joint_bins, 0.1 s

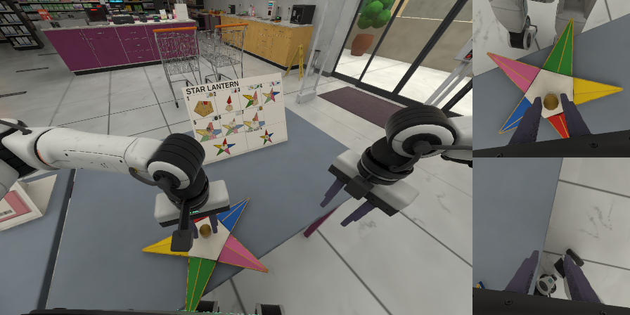R joints 114 62 -116 129 -84 80 -61, 350 -251 97, 0 0 -100, -82 -58 0, 50. L joints 84 32 -87 131 -94 93 116, 296 91 75, 0 0 -100, -31 95 0, 38. Torso joints 324. Base. Camera 151 3 494, 70 3 -72, 4 -100 0

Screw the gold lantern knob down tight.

128 128 128 128 128 128 128 100 128 128 129 128 128 129 167 76 128 128 128 128
